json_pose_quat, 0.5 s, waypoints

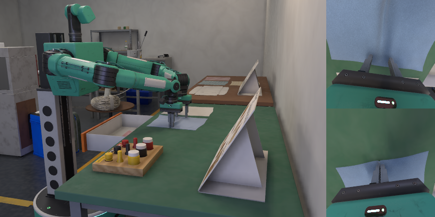R 658 -109 814, 0 0 -100, -100 7 0, 2. L 666 90 818, 0 0 -100, -100 8 0, 48. Base. Camera 1061 -1606 1250, -28 93 -22, 96 28 -2
{"right": {"position": [0.658, -0.109, 0.814], "rotation": [0.000, -0.682, 0.732, 0.001], "gripper": 0.002}, "left": {"position": [0.666, 0.090, 0.818], "rotation": [0.001, -0.678, 0.735, 0.000], "gripper": 0.048}, "base": [0.000, 0.000, 0.000]}

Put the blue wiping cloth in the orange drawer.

{"right": {"position": [0.659, -0.109, 0.813], "rotation": [0.001, -0.683, 0.731, -0.001], "gripper": 0.003}, "left": {"position": [0.666, 0.090, 0.811], "gripper": 0.042}}
